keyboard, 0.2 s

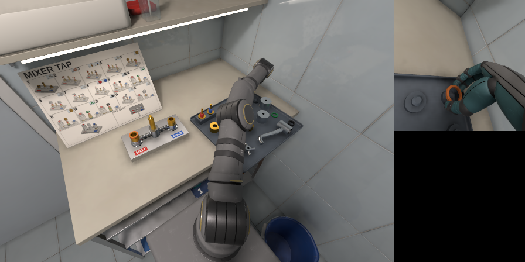R 259 560 735, 0 100 0, 14 0 99, 27, tips 13 18 104, 20 59 105, 5 58 105. Base. Head -34 50. Camera 592, 0 77 64, 100 0 0

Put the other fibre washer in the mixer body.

> a20 r26 s12 q3 x15
